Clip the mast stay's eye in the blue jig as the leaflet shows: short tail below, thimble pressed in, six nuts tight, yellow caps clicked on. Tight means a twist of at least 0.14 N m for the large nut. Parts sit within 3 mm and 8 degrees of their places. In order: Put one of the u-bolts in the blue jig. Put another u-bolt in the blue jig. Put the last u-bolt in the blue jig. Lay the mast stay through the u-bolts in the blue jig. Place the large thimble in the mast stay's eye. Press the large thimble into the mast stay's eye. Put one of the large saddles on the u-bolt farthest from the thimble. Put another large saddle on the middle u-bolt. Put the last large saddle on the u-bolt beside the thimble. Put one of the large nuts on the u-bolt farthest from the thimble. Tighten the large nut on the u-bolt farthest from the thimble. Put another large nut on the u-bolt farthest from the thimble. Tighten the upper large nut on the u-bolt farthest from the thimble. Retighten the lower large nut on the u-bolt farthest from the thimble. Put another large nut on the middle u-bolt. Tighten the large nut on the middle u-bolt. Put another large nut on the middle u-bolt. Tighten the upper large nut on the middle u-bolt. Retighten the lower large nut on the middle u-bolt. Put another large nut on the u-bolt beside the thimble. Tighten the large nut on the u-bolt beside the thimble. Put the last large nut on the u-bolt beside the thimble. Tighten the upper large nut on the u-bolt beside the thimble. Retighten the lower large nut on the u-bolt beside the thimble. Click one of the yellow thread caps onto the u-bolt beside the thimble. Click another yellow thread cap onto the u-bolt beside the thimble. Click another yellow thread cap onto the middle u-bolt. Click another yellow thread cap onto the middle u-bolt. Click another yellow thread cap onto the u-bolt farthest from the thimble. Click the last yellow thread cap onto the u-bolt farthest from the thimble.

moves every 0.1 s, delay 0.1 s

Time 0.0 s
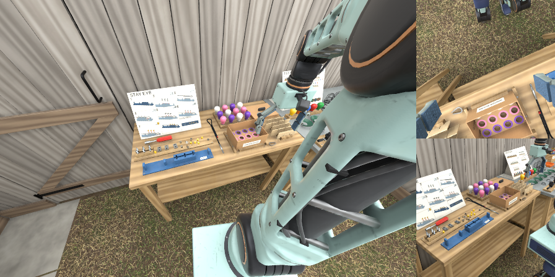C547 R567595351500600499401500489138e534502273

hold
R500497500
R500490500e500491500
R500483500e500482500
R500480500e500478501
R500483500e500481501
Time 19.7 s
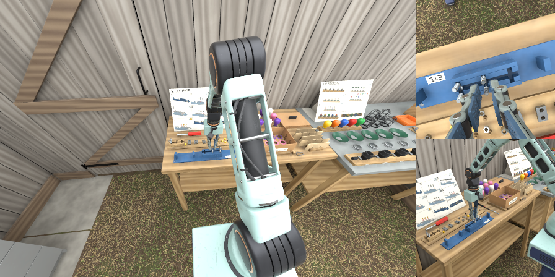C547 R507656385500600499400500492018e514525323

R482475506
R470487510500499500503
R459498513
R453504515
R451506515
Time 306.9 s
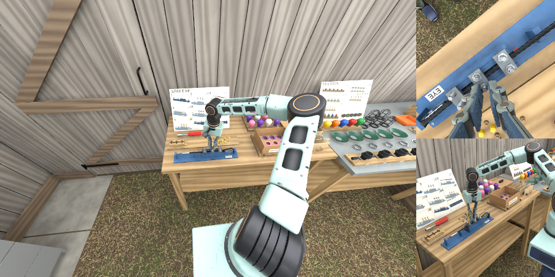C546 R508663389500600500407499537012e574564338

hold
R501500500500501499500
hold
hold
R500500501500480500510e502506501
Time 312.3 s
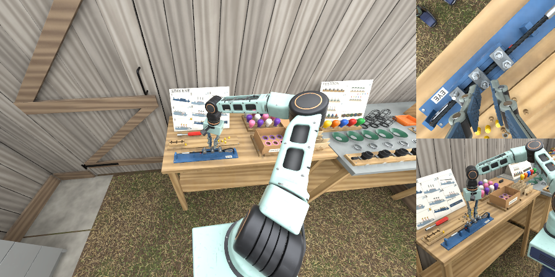C547 R508658389500600500407500538019e574562337

R504482515500493500500
R507498524500488500500
R510510532500484500500e495521511
R511515535500482499500e492525513
R510515535500482499500e489524513
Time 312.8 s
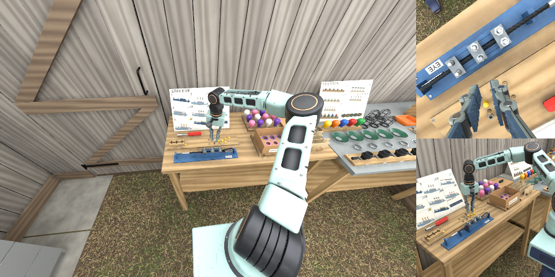C547 R511656401500600500402500518019e573564339

R510515535501482500500
R511516535501482500500
R511515535501483499500
R509516532501484499500
R507517525501487500500
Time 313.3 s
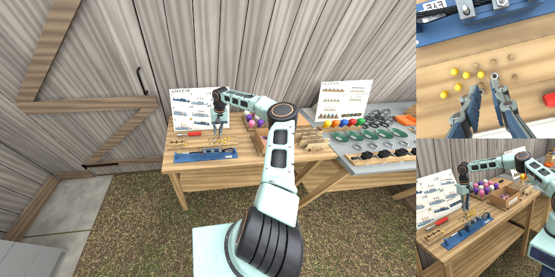C547 R517664420500600499401500485019e565577347

R505513516502492500500
R502506508
R500501502501499499500
hold
hold
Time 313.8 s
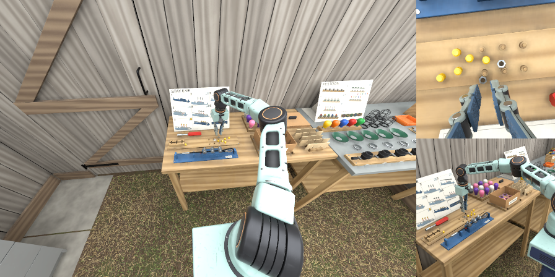C547 R519669426500600500403500474019e559582349

hold
R499500500e496488499
Re489478500
Re487476499
Re486478499
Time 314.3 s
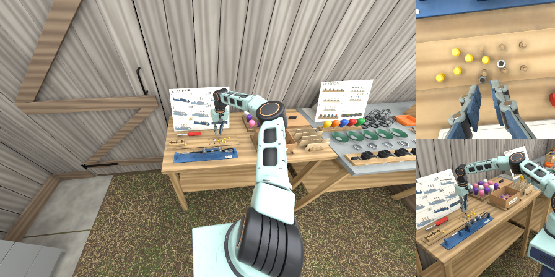C547 R519669426500600500403500474019e556575349

Re483478499
Re483481499
Re482483499
R500499500e480484499
Re479485498
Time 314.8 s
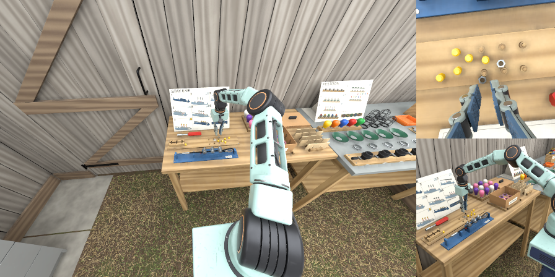C547 R519669425500600500403500475019e546565349

Re480488499
R499500500e480490498
Re479491498
Re479493498
hold
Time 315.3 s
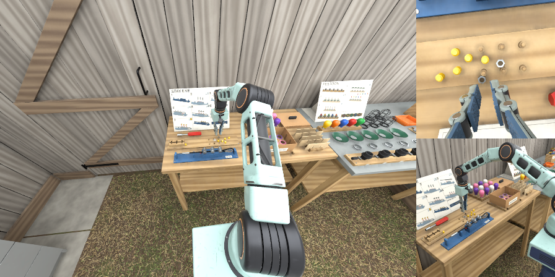C547 R519669425500600500403500475019e535560348

hold
hold
hold
hold
R501502500500502500500
R502504500500505500500
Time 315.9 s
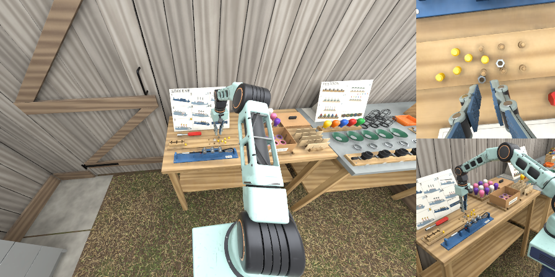C547 R519669426500600500403500476019e534560348

R502507500501509500500
R503509500501512501500
R502510500500511501500
R502511500500508500500
R501509500
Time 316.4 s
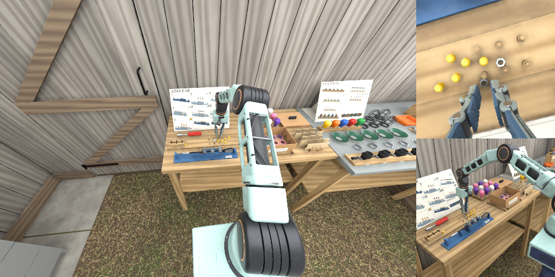C547 R520673426500600500400500492019e534561349

R500507499500501500500
R500504500
hold
hold
R500500500500500500481
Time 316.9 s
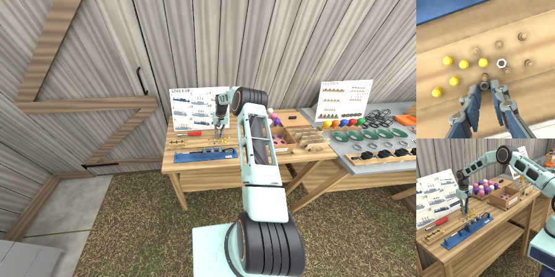C547 R520676425500600500400500495019e534563350

hold
hold
hold
hold
hold
R500490499
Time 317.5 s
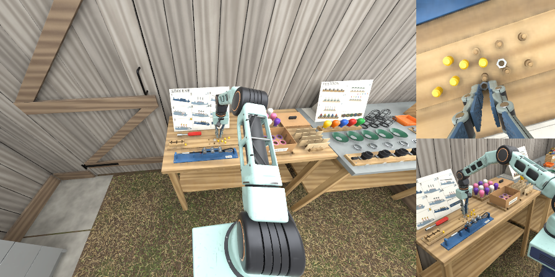C547 R520676425500600500400500495012e534563350

R499480497
R499474485500499500500
R498476471
R497477462499498500500
R497479458499498500500
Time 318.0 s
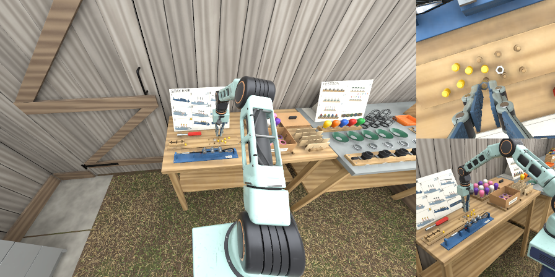C547 R520667419500600501400500494012e534550344

R498480457499498500500
R498481458
R497488466498499500500
R498496475
R499500488499499500500
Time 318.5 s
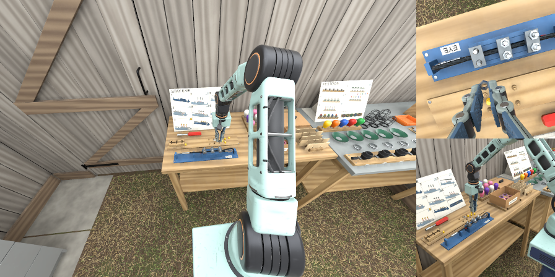C546 R518656396500600501400500490012e535529330

R500500497
R500500500
hold
R500500500
R501501496
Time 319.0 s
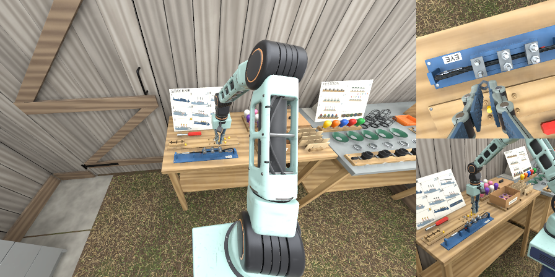C547 R518656394500600500401500490012e535529329

R503503493
R503505493
R503508494499501500500
R502508497
R500506499
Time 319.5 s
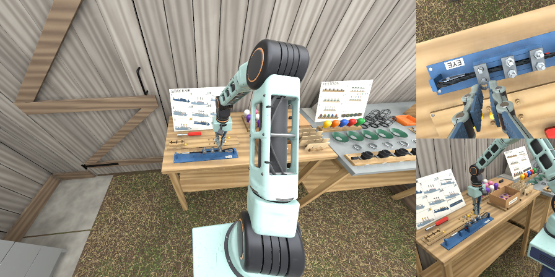C547 R519659391500600500400500491012e535529329

R500503500
hold
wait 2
R500501500500500500504
R500503500
R500504500
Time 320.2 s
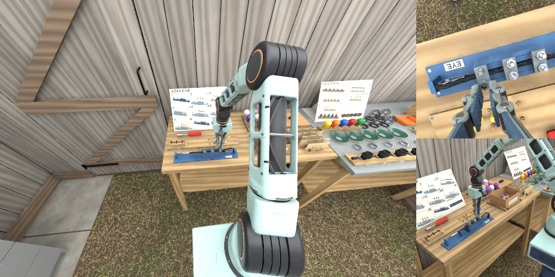C547 R519661391500600499400500491012e535530330

R500504500500503500500
R501502500501518500500
R502501499501535500500
R502500499500543500500
R502500499499544500500
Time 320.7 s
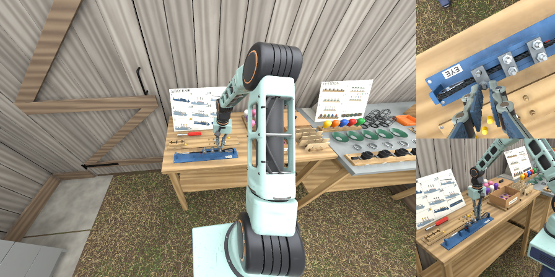C547 R520662391500600501402500518012e532529329

R502501498500544500500
R502500498500541500500
R501500499500524500500
R500500500500504500510
R499501501500479500505
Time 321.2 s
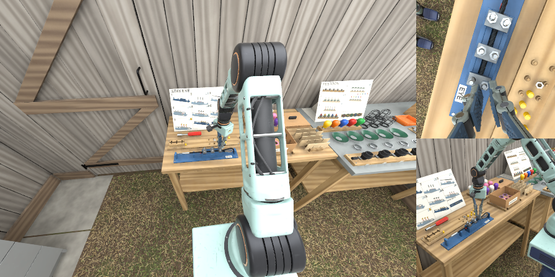C547 R521662390500600500438500579013e525529328

R498501502500457500500
R497501502500448500500
R497500502500447499500
R497500501500446499500
R496500500500447500500
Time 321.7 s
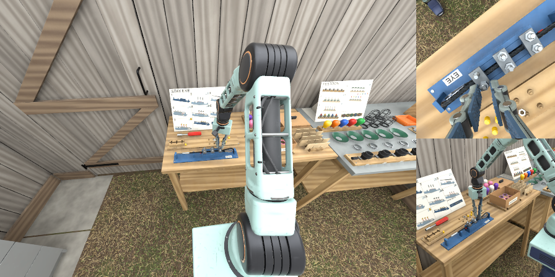C547 R520662391500600500402500517018e531530330

R497501499500448500500
R497501498500448500500
R497501498500447500500
R497501498500450500500
R499500498500469500500
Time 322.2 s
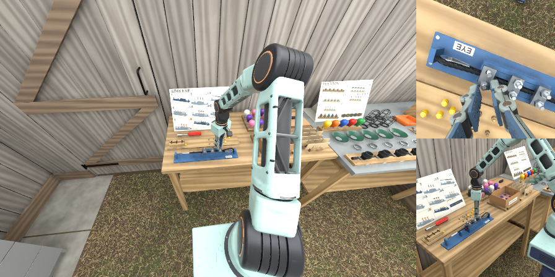C547 R518663390500600500440500420018e542532331

R500500499500493500491
R501500501500521500500
R501500503500543500500
R502500503500552500500e486497499
R503500502500553500500
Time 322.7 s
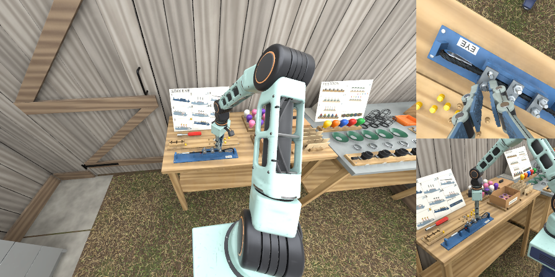C547 R518663390500600500422500438013e538531331

R504500502500553501500
R503500501500554501500
R503500500500553500500
R503500499500554500500
R503500498500554500500
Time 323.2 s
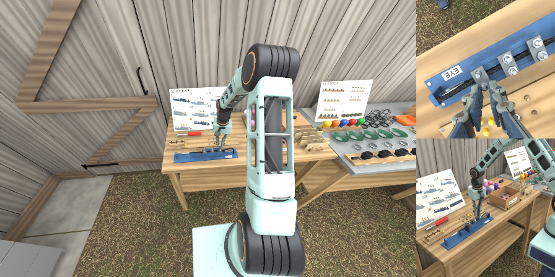C547 R520663391500600500405500533012e529530330

R503500498500549500500
R502500499500530500500
R500500500500510500500
hold
hold
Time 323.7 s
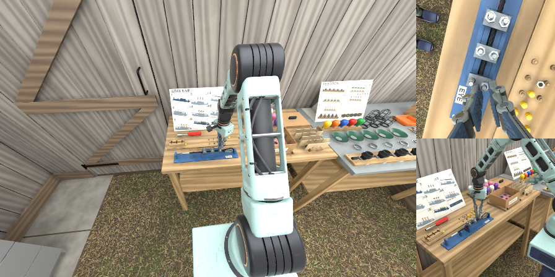C547 R521663390500600500439500579012e525529329

R499500501500478500510
R498500502500455500505
R498500502500447500500
R497500501501447499500
R496500500501447499500
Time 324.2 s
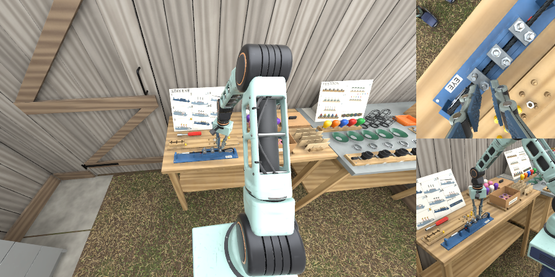C547 R520663391500600500404500528018e531530330

R496500500500447500500
R497500499499447500500e521504503
R497500498500446499500
R497501498500447500500
R497500497500450500500
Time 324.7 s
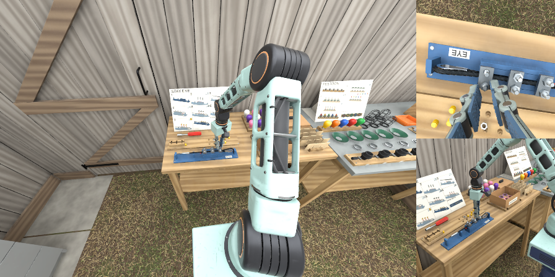C547 R518663390500600500426500433018e541532331

R499500499500469500500
R500500499500494500491
R500500501500521500500
R501500502500543500500
R502500503500553501500
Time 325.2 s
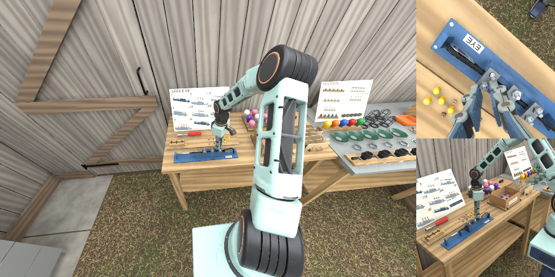C547 R518663390500600500436500423014e540532331

R503500503500553501500
R504500502500552500495
R504500501500553500500
R504500500500554500500e486498498
R503500499500552500500
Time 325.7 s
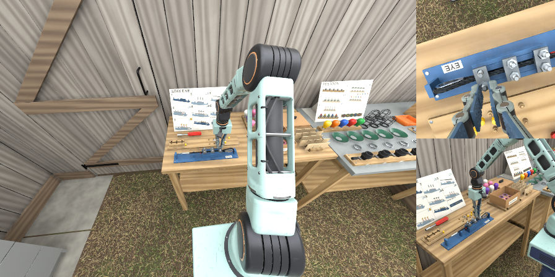C547 R520663391500600500401500514012e531530330

R503500498500552500500
R503500498500550500500
R502500499500531500500
R500500500500507500510
R499500501500479500505
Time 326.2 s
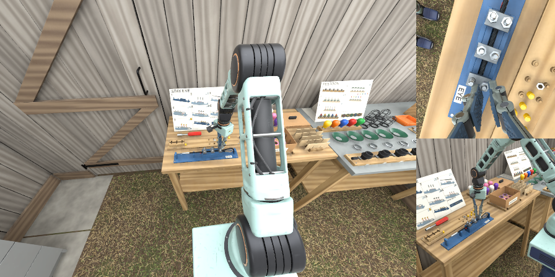C547 R521663390500600500438500578012e525529329

R498500502500457500500
R497500502500447499500
R496500501500447499500
R496500500500447500500
R497500500500447500500
